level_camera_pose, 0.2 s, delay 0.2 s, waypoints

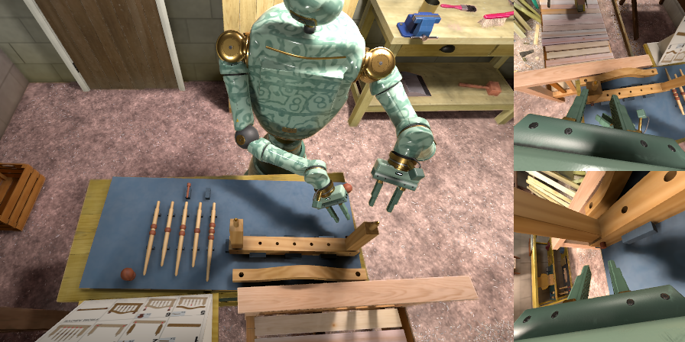R 350 955 368, 56 63 -54, -75 66 -1, 32. L 382 718 318, -21 78 -59, -94 1 35, 40. Base. Camera 1064, 4 86 50, 100 -4 0
R588739342556563446425566499032 L596680329479578441406501535040 B500500500

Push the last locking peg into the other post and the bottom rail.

R587739342556562446425566498032 L595679329480579442406502535040 B513440415
